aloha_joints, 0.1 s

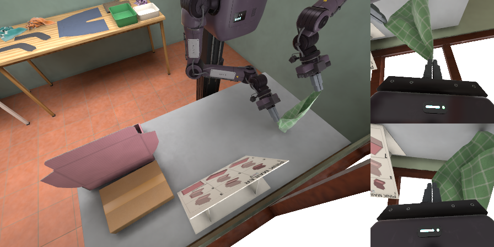R joints 3 6 -55 93 53 -33 -7, 524 -6 182, 88 0 -47, -9 98 -17, 2. L joints 111 27 -117 116 -72 -35 168, 541 120 349, 69 12 -71, 8 97 25, 2. Torso joints 870. Base. Camera 774 -606 885, -52 22 -83, 45 89 -4
[1.934, 0.472, -2.042, 2.028, -1.265, -0.615, 2.924, 0.02, 0.059, 0.108, -0.964, 1.630, 0.929, -0.578, -0.121, 0.02, 0.870, 0.000, 0.000, 0.000]

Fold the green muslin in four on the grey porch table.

[1.900, 0.566, -2.046, 2.073, -1.199, -0.683, 2.947, 0.00, 0.070, 0.184, -0.950, 1.745, 0.896, -0.702, -0.234, 0.03, 0.871, 0.000, 0.000, 0.000]
